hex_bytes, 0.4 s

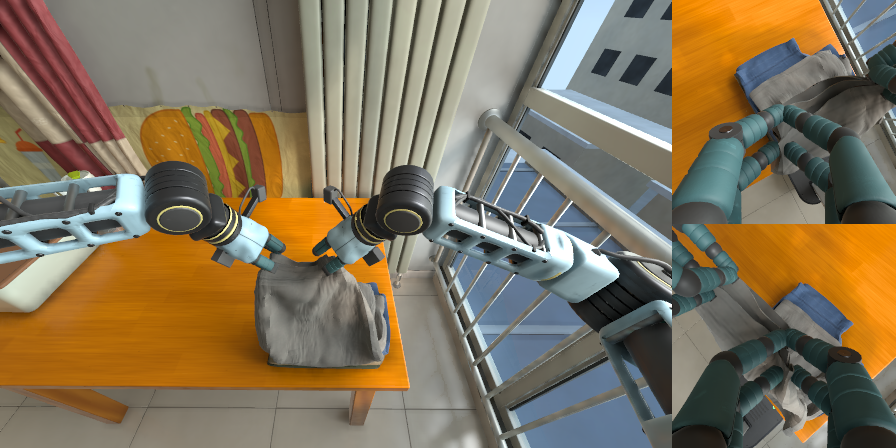R -15 373 320, -47 83 30, 66 10 75, 0, tips 18 -3 131, 19 6 132, -19 11 130, -19 -8 129. L -128 377 320, 28 90 34, 88 -9 -47, 0, tips 19 4 131, 19 -5 132, -19 -10 130, -19 7 129. Base. Head 0 42. Camera 676, 0 67 74, 100 0 0

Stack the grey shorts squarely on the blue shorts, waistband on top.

84C90E90F7EF85390FFFF8008008008008008008008008008008008008AB74C9127C983E752FFF800800800800800800800800800800800800800800800800800
